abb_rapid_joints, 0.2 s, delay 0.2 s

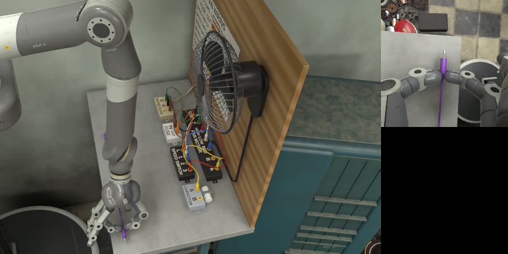R joints 25 64 -5 120 76 -23 96, 355 -293 30, -12 -38 -92, -99 11 9, 3, tips 0 -17 158, 30 98 175, 0 10 161, -30 95 176. Torso joints 958. Base. Camera 222 -960 1211, 30 61 -73, 93 -37 7
MoveAbsJ [24.6,64.1,-4.8,119.7,75.5,-23.4,95.8], vmax, fine, tool0;
g_MoveTo 3.2;
Set_thumb [0.0,-16.8,157.8];
Set_index [30.3,97.6,175.1];
Set_middle [0.0,9.6,160.7];
Set_ring [-30.3,94.6,176.2];
Set_torso [957.7];
Set_base [0.0,0.0,0.0];

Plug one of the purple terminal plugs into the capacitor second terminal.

MoveAbsJ [31.3,60.6,-3.7,120.2,70.2,-14.3,91.8], vmax, fine, tool0;
g_MoveTo 0.0;
Set_thumb [0.0,-10.7,153.7];
Set_index [30.3,95.1,175.5];
Set_middle [0.0,-1.3,153.8];
Set_ring [-30.3,94.1,176.5];
